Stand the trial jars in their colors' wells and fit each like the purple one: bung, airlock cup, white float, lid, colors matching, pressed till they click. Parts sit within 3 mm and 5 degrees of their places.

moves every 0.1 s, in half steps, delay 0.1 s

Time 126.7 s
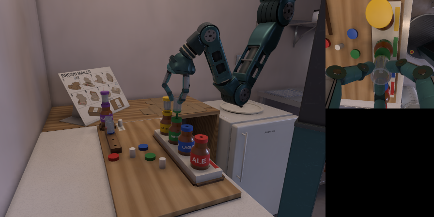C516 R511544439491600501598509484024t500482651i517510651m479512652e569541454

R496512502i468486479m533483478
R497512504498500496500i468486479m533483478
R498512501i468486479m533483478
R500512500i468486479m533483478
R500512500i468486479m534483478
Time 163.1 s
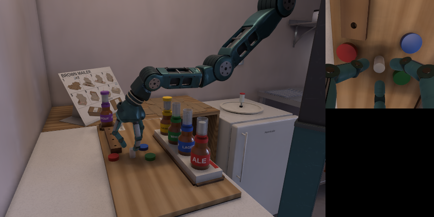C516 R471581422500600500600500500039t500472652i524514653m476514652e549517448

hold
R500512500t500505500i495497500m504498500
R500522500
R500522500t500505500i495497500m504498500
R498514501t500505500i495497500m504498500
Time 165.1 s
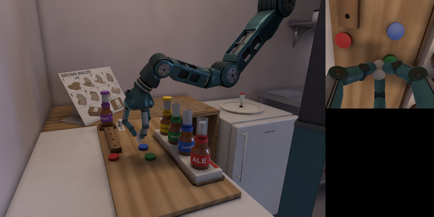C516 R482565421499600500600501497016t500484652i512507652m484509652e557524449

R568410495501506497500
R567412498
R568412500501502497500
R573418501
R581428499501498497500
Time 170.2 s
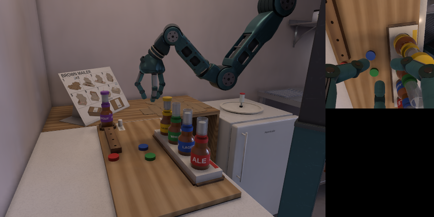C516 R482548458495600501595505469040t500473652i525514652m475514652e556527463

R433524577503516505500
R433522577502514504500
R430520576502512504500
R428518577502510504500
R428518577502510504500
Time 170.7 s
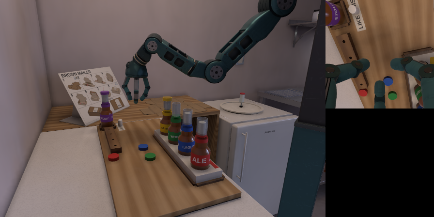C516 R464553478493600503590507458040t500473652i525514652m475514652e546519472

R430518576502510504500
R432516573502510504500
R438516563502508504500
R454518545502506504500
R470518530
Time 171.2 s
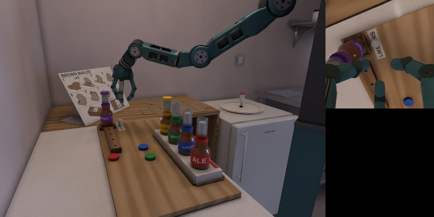C516 R449558495492600504587509451040t500473652i525514652m475514652e534503479

R486510512
R495502503
hold
hold
hold
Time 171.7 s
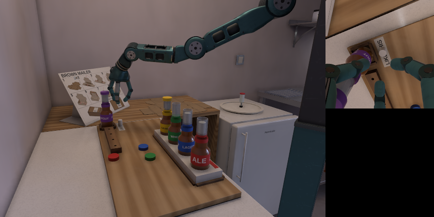C516 R446560498491599505587510451040t500473652i525514652m475514652e532500480

R500510500e500508500
R500524500e500524500
R500540500e500538500
R500552500e500542500
R500552500e500540500
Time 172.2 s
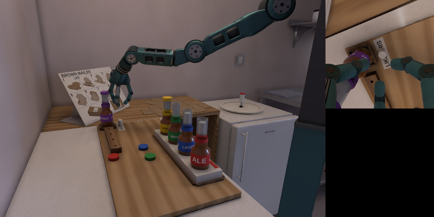C516 R446566498491600505587510451040t500473652i525514652m475514652e532506480

R500546500e500538500
R500538500e500538500
R500536500e500540500
R500538500e500542500
R500534500e500544500
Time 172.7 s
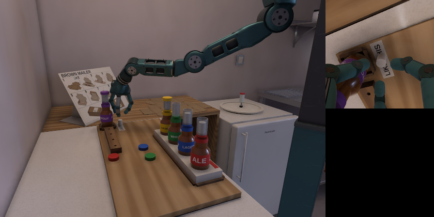C516 R446577497491599505587510451040t500473652i525514652m475514652e532517480

R500520500e500536500
hold
hold
hold
hold
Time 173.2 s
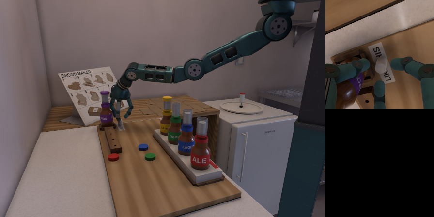C516 R446581497491599505587510451040t500473652i525514652m475514652e532521480

R501504502i501500500
R501514502t500504500i497498500m504498500
R501524502
R500522500t500504500m504498500
R500516500t500504500i497498500m504498500
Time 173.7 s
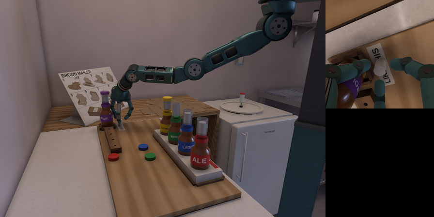C516 R446585498491600505587510451033t500476652i522513652m479512652e532521480

Rt500504500i497498500m504498500
Rt500504500m504498500
R500500500t500504500i497498500m504498500
Rt500504500i497498500m504498500
Rt500504500m504498500
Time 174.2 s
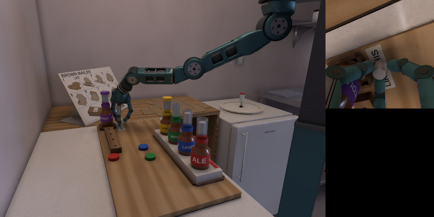C516 R446586498491599505587510451022t500482652i518511652m484509652e531520480

Rt500504500i497498500m504497500
Rt500499500i497498501m500500499
Ri497498501m499500500
Ri496498500
Ri495497500
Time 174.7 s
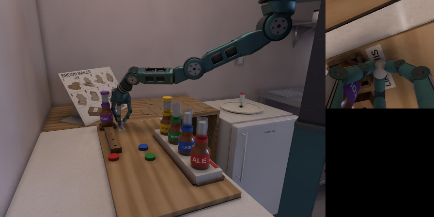C516 R446585498491599505587510451019t500482653i515509653m484509653e531520480

Rt500502499i497498498m503498498
R500492500t500506498i493496496m508495496e500492500
R500476500t500509496i490494493m512493494e500476500
R500458500t500507497i492495495m509495496e500462500
R500446500e502458499
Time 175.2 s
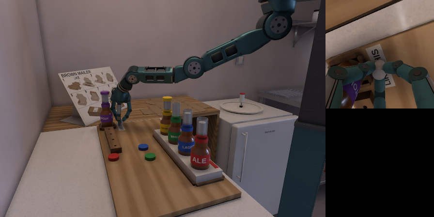C516 R446581498491599505587510451016t500484652i513507652m485509652e531516480

R503446501e502460499
R503452501e502458499
R501456502m509495496e500454500
R498456501e499454498
R498458501e499456498
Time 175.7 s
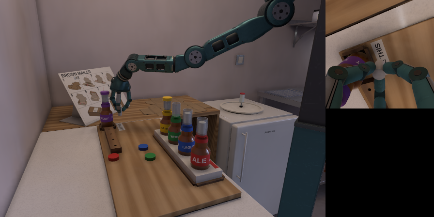C516 R446568498491599505587510451016t500484652i513507652m485509652e532505480

R502472499e497454499
Re497472499
hold
R500502500
hold
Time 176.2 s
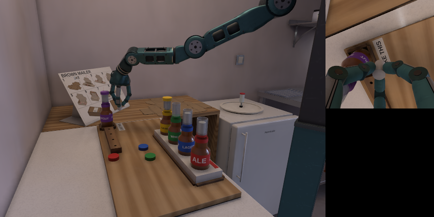C516 R446565498491599505587510451016t500484652i513507652m485509652e532499480

hold
R508488493
R518478483500498500500
R537472464500496500500
R553466451500494500500t500507497i492495496m511495495
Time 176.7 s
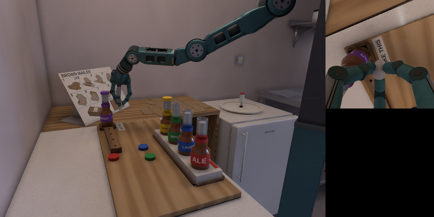C516 R448562496491599505587510452016t500484652i513507652m485509652e536507479

R567466439500492500500t500508496i490495495m512494494
R573464433500490500500t500509496i489494494m513494493
R576464430499490498500m513494493
R575464428501490497500m513494493
R574464431501492497500m513494494
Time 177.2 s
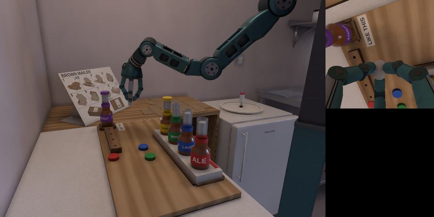C516 R466552479490599504590511458015t500484652i513507652m485509652e550523471

R574462431499492498500m513494494
R574460431499492498500m513494494
R574460431501492497500i489494495m513494494
R574462431501492497500m513494493
R574464431499492498500m513494493
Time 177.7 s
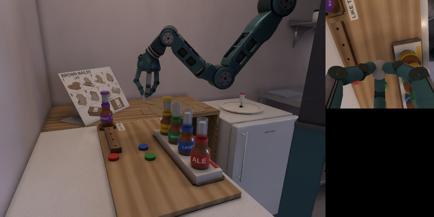C516 R485542461490599504593511465015t500484652i513507652m485509652e559529463

R577468431499490498500i489494494m513495493
R579474432499488498500i489494494m513495493
R576486434499488498500i489494494m513495494
R570496440501488497500i489494494m513495494
R553506455501490497500i489494494m513495494
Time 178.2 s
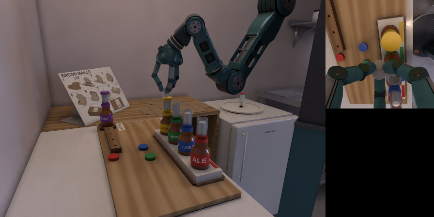C516 R505536444489599503596511474015t500484652i513507652m485509652e567532455

R535512472499492498500t500508497i491495496m512496495
R516510487t500507497i492496496m510497495
Rt500506498m510497496
Rt500506497i492496496m510497495
Ri492496496m510497496
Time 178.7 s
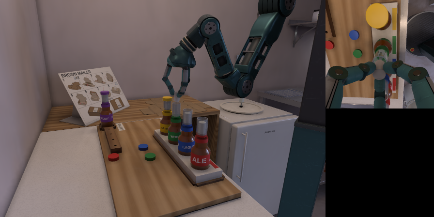C516 R512538439490599502597510479016t500484652i513507652m485509652e571534454

R500500500i492496496m510497496
R498502501i492496496m510497496
R496506502i492496496m510497495
R496508502i492496496m510497495
R498510501501500497500i492496496m510497496
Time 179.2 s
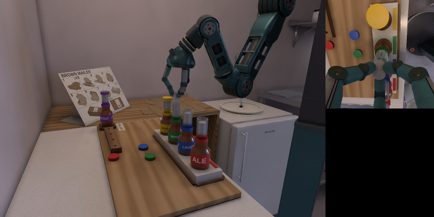C516 R511539439490599502597510479016t500484652i513507652m485509652e571534454

R500510500i492496496m510497496
R500510500499500498500i492496496m510497496
R500510500i492496496m510497496
R500510500i492496496m510497496
R500510500i492496496m510497496
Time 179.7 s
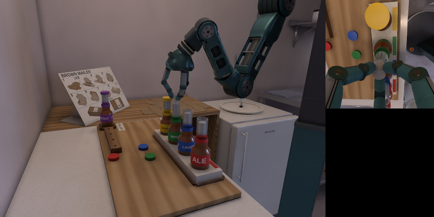C516 R511542439491600502597509479016t500484652i513507652m485509652e572535455

R500510500i492496496m510497496
R500512500i492496496m510498496
R500510500i492496496m510498496
R500506500i492496496m510498496
Ri492496496m510498496
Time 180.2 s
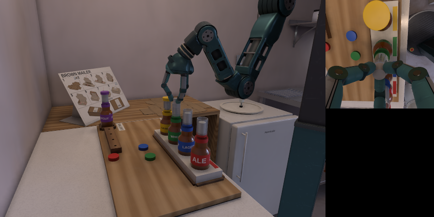C516 R511544439491600502597509479016t500484652i513507652m485509652e573535456

Ri492496496m510498496
Ri492496496m510498496
Rt500505498i493497497m508498497
R500502500t500502499i497499499m503499499
Rt500499500i501500500m499500500
Rt500499500i501501500m499501500
Rt500498500i502501500m498501500
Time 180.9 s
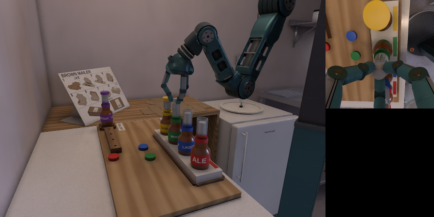C516 R511544439491600502597509479018t500482652i513508652m484509652e573535456

Rt500498500i503501500m497502500
Rt500495499i506504500m495503500
R497492499t500490500i514508500m488507500
R489482501t500485500i516509500m482511500
R465484507499502498500t500487501i513508501
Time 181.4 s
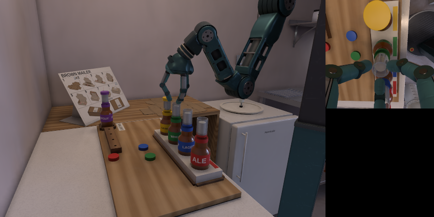C516 R510543439491600502597509479041t500472652i524514652m474515652e572535455

R439498510500506496500m493504500
R422526508500504496500t500496500i503502500
R416556500500500496500m501499501
R425580492497496495500
R436590487498496496500
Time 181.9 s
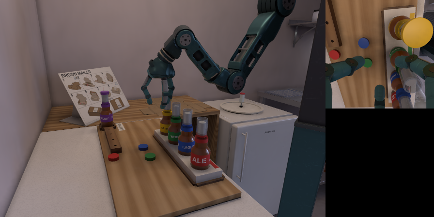C516 R492552440497600501597503478058t500463652i532518652m467519652e563530456

R445596487498496496500
R449600489498496496500
R460604494
R474602498498500501500
R488588502498502501500
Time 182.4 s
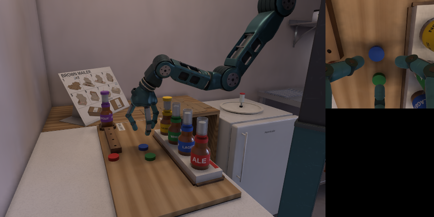C516 R480577437501600500598499480057t500463652i532518652m468519653e559527456

R496566502
R500536500
hold
hold
hold
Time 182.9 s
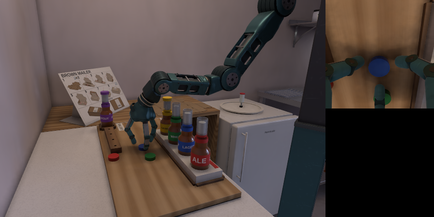C516 R480586438500600500598500479057t500463652i532518652m468519653e559528457

R500510500t500504500i496498500m505497500
R501520502
R501520502t500504500i496498500
R498514501t500504500i496498500m505497500
Rt500504500i496498500m505497500
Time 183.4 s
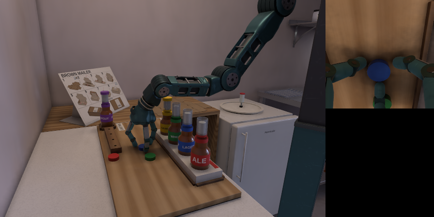C516 R480590438500600500598500479047t500468652i528516652m473516653e559527457

R500502500t500504500i496498500
Rt500504500i496498500m505497500
Rt500504500i496498500m505497499
Rt500504500i496498500
Rt500504500i496498500m505497499
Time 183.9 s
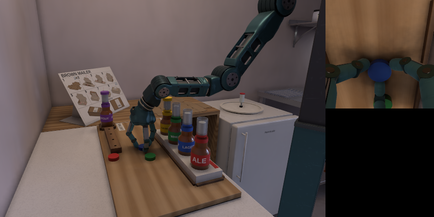C516 R480590437500600499598500479037t500474652i523513653m477514653e559527456

Rt500504498i494496497m508496497
R501500502t500514494i481489490m520489490
R500486500t500523488i471483481m530482481
R499466498t500525487i469482480m532481479
R505438493500502500500i470483481
R513418486502504499500
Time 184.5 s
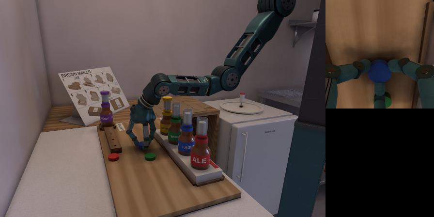C516 R480586438500600500598500479032t500475651i520512651m479512652e559528456

R524406473500508500500
R532402462500512500500
R542406457501516497500
R550410453501516497500
R557414458499512498500
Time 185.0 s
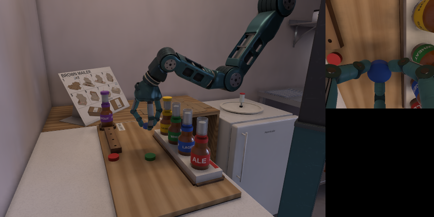C516 R488562429500600500595500469032t500476651i520512651m479512652e560527450

R564416463500506500500
R573422472502498499500
R583434478501492497500
R591460478501486497500
R588484478501480497500
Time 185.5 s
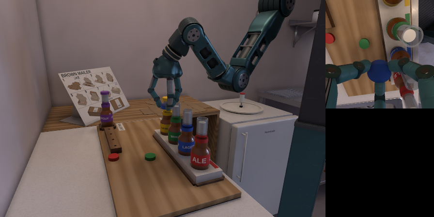C516 R509542421500600500596500470032t500476651i520512651m479512652e566528444

R567504482501482497500
R541514487499488498500
R518512495
hold
R500500500
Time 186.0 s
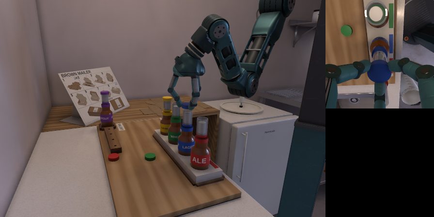C516 R519543418500600500598500479032t500476651i520512651m479512652e572531445

hold
hold
R499502498
R499506498
R499510498
